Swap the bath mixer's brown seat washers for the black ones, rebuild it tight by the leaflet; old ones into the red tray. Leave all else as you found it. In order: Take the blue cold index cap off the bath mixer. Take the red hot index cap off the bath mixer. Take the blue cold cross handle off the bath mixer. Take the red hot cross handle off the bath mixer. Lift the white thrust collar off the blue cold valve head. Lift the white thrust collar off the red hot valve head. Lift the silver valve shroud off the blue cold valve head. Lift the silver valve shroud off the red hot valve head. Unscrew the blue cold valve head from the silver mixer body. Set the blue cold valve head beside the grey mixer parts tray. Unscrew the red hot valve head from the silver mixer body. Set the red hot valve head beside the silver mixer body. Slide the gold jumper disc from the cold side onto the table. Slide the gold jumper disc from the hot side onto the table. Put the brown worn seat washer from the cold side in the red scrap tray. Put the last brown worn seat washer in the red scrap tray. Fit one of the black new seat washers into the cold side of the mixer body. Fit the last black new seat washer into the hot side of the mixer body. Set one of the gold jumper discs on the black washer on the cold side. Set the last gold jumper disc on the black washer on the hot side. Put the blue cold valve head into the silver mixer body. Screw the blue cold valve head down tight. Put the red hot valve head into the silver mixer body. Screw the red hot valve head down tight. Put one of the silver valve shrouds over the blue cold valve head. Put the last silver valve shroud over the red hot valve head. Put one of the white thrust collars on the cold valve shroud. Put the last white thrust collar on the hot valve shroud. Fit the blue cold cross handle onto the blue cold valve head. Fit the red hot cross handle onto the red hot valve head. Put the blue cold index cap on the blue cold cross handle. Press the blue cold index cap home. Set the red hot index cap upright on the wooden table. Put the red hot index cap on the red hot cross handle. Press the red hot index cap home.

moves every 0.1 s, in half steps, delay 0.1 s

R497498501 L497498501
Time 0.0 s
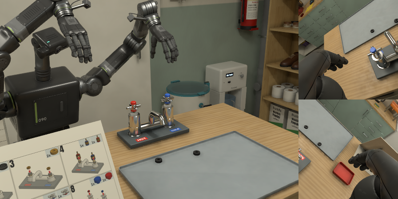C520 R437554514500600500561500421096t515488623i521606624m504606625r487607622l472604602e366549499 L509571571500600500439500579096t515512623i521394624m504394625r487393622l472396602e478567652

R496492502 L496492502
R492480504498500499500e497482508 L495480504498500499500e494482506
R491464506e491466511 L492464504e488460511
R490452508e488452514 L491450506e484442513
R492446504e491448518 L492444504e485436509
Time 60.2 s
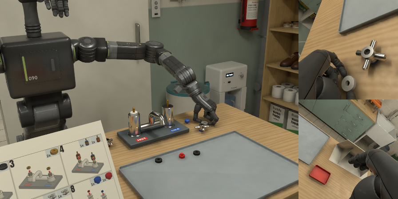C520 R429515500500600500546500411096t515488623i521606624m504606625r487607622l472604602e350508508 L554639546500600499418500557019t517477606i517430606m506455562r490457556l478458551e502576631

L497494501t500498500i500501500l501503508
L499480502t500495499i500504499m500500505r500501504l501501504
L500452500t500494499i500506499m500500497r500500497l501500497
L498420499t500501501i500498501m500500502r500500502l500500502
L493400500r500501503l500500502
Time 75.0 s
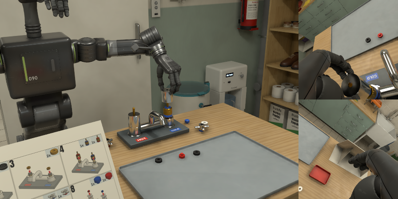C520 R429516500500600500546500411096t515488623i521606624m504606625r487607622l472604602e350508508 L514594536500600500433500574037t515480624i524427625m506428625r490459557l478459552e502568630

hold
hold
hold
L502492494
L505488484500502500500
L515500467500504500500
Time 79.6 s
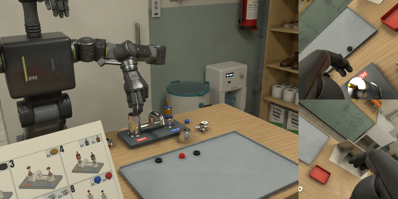C520 R429516500500600500546500411096t515488623i521606624m504606625r487607622l472604602e350508508 L481606518500600500460500592054t515488624i524419626m506419625r490460566l479461559e504575610

hold
L497500501
L497506501
L497516501499502502500
L497526501
L499530502
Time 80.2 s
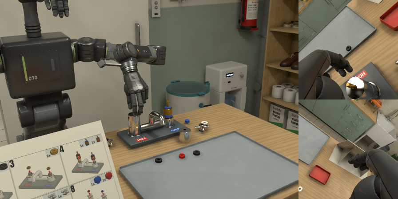C520 R429516500500600500546500411096t515488623i521606624m504606625r487607622l472604602e350508508 L481608518500600500461500592054t515488624i524419626m506419625r490460566l479461559e504576611

L497526501
L497516501t500496500i500504500m500504500
L497508501t500490500i500510500m500509500
L497500501498498499500t500488500i500512500m500512500
Lt500489500i500512500m500512500
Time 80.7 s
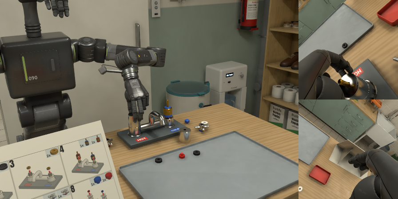C520 R429516500500600500546500411096t515488623i521606624m504606625r487607622l472604602e350508508 L481614518499600500461500592046t515484625i524423626m506423625r490460566l479461559e504578612

Lt500499499i499502499m500500499
Lt501489497i499504498m500501498r500500499l500499499
L497496501t502480495i498507497m500505497r500500497l500500497
L497490501t502478495i499511498m500508498l501500497
L497482501i499513498m500510498r500500497l501499497
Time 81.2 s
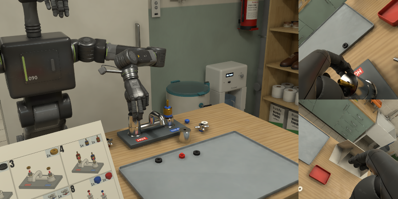C520 R429516500500600500546500411096t515488623i521606624m504606625r487607622l472604602e350508508 L481614518500600499460501592038t515480624i524427625m506427625r490460564l479461558e504578612

L497470501r500500497l501499498
L497460501m500509497r500500497l500500498
L497448501r500500497l500500498
L497442501
L497438501t502479495r500499497l500499498
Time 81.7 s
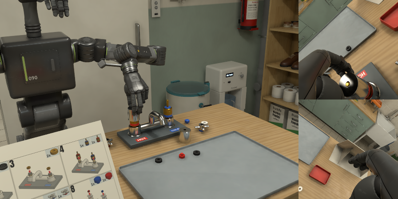C520 R429516500500600500546500411096t515488623i521606624m504606625r487607622l472604602e350508508 L481606518500600499460501592037t515480624i524428626m506428625r490460560l479460554e504576611

L499442502
L499454502
L496468502i498512497r499499499l500499499e500482493
hold
L497492501
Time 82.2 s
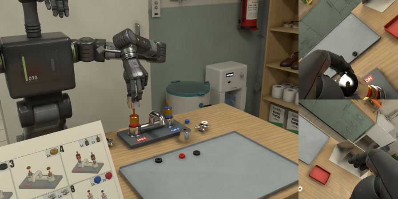C520 R429516500500600500546500411096t515488623i521606624m504606625r487607622l472604602e350508508 L481594518500600499460501592037t515480624i524428626m506428625r490459557l479459552e504572608

Lr500499499
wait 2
L498492496
L500486488
L505492467501502498500
L510506444
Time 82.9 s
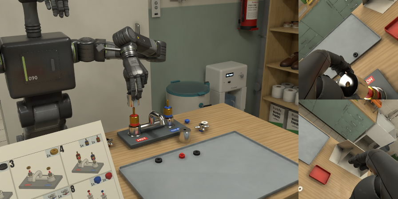C520 R429515500500600500546500411096t515488623i521606624m504606625r487607622l472604602e350508508 L481592517500600499460501592037t515480624i524428626m506428625r490458556l478458551e504571607

L517522423500504500500
L520534411500506500500
L522540404
L521542402498504499500
L521542402498506499500
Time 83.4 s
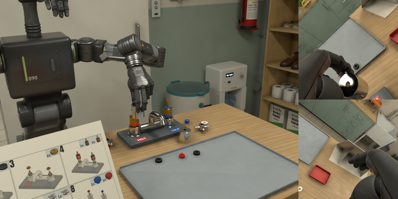C520 R429516499500600500546500411096t515488623i521606624m504606625r487607622l472604602e350508508 L487598497500600500464500593037t515480624i524428626m506428625r490458556l478458551e502574591

L521542402e471510428
L521540402499504497500
L522538404499504497500
L519548409498506499500
L519560417
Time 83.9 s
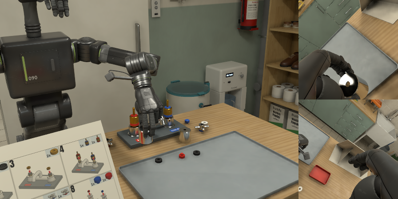C520 R429516499500600500546500411096t515488623i521606624m504606625r487607622l472604602e350507508 L494611470500600501468499595037t515480624i524428626m506428625r490458556l478458551e491578567

L513564439498502499500
L507560464
L503546485497502498500
L501532496t501481496i499511498m500507498
L498512499498500499500t501491499i499505499m500503499
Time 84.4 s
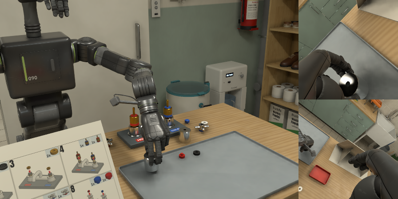C520 R429516499500600500546500411096t515488623i521606624m504606625r487607622l472604602e350507509 L497625458500600501470499596037t515480624i524428626m506428625r490458556l478458551e484582559

L497504501500498500500t500501500i500499500m500499500
hold
Lt500501500i500498500m500498500
Lt500501500i500498500m500498500
Lt500503500i500496500m500496500
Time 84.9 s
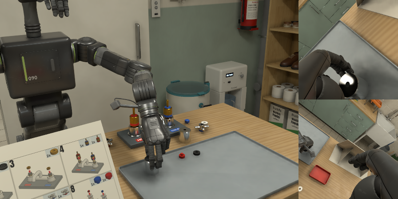C520 R429516500500600500546500411096t515488623i521606624m504606625r487607622l472604602e350507508 L497627458500600500470500595042t515483624i524426626m506426625r490458556l478458551e484583559

Lt500506500i500493500m500494500r500500503l500501501
Lt500504500m500494500r500501504l500502505
Lr500502507l500501504
Lr500500504l500501502
L497496501500498500500r500499503l500500502
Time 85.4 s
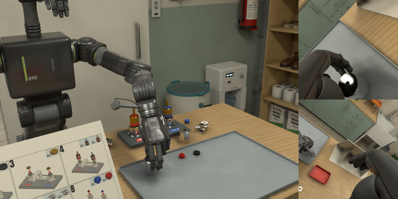C520 R429516500500600500546500411096t515488623i521606624m504606625r487607622l472604602e350507508 L497627458500600500470500595054t515487624i524419626m506419625r490459562l478460555e484583559

Lr500500502
L496494502r500500502l501500502
L496484502l501500502
L499466502r500501501
L499438504r500501501l500500502e509468501
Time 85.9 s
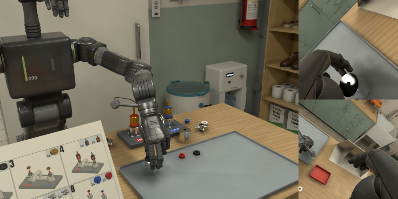C520 R429516500500600500546500411096t515488623i521606624m504606625r487607622l472604602e350507508 L497625458500600501469499595054t515488624i524418626m506419625r490459565l479460558e484583559

L500420514t500497500i499503499m500502500r500501501l500501501
L505420537t500495500i499505499m500504500
L511432560i500504500m500504500
L519454584t500494500
L522472601t500499500
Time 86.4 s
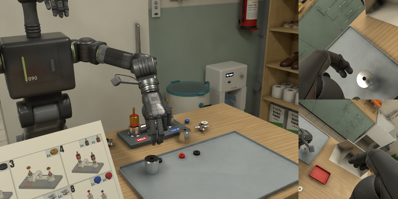C520 R429515500500600500546500411096t515488623i521606624m504606625r487607622l472604602e350508509 L499608467500600500469500595045t515483624i524423625m506422625r490460566l478461559e490576565

L524484609500498500500t500494500i500503500m500503500r500500499
L523486611t500502500i500501500m500501500r500500501
L521488610t500502500r500500501e535496604
L522488608i500499500e527488604
L523488611
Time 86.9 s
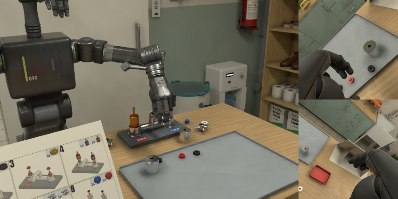C520 R429515500500600500547500411096t515488623i521606624m504606625r487607622l472604602e350508508 L505604494501600499468501595043t515482624i524424625m506424625r490460567l478461559e502577591

L523486611502500501500
L523486611
L524486609
L523488604r500500499
L521488592502498501500
